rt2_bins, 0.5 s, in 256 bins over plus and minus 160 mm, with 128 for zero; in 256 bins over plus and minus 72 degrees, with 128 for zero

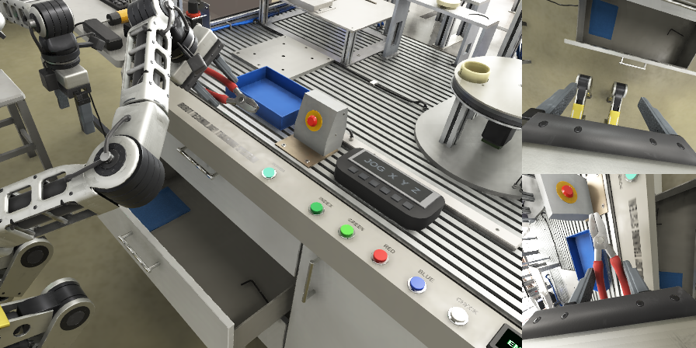R 564 -228 568, 58 -18 -79, -81 -4 -59, 50. L 342 -9 479, 0 0 -100, 0 -100 0, 110. Camera 66 -857 1032, 54 54 -65, 74 -67 6

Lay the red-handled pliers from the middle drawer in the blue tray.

0 218 139 125 128 122 130 161 128 128 128 128 128 128 0
